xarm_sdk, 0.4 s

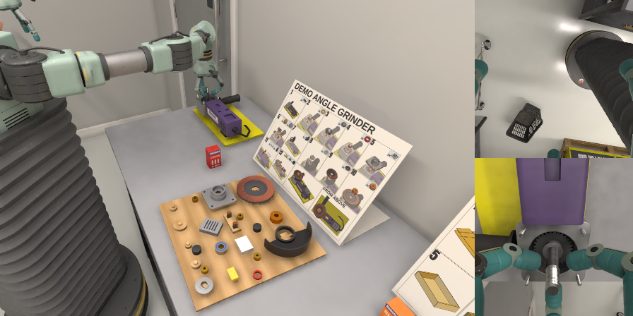R 617 -397 97, -1 -2 -100, -30 95 -1, 29, tips 0 -23 132, 20 11 133, -20 11 132. L 392 227 338, 0 0 -100, 0 -100 0, 142, tips 0 82 147, 71 -41 147, -71 -41 147. Base. Camera -449 -882 663, 75 25 -61, 32 -95 0
right.set_servo_cartesian([617.3, -397.2, 97.3, -179.2, -0.9, -162.8])
right.set_gripper_position(175)
right.move_thumb(0.0, -22.9, 132.5)
right.move_index(19.6, 11.3, 132.8)
right.move_middle(-19.5, 11.0, 132.3)
left.set_servo_cartesian([392.1, 226.8, 337.8, 179.9, 0.2, 0.0])
left.set_gripper_position(850)
left.move_thumb(0.0, 82.0, 146.6)
left.move_index(71.1, -41.0, 146.5)
left.move_middle(-71.1, -41.0, 146.5)
base.move(0.0, 0.0, 0.0)

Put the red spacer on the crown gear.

right.set_servo_cartesian([564.4, -427.1, 151.3, -179.3, -1.0, -162.8])
right.set_gripper_position(154)
right.move_thumb(0.0, -22.0, 133.0)
right.move_index(18.3, 10.2, 132.9)
right.move_middle(-19.0, 10.4, 132.9)
left.set_servo_cartesian([391.6, 227.5, 337.9, 180.0, 0.1, 0.0])
base.move(0.0, 0.1, 0.0)
